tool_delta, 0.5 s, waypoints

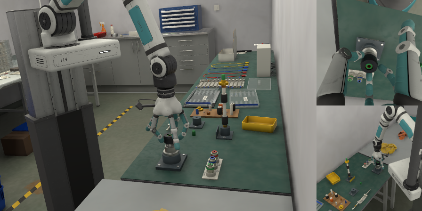R 0 448 1027, 0 100 0, 88 0 47, 51, tips 0 -33 147, 104 -34 137, 20 27 147, -20 27 146, -108 -35 134. Base. Camera 553, -3 31 95, 100 9 0

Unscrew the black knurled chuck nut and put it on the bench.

R500499500500500620499t500500500i509497492m501500500r500500500l495499496 B500500500
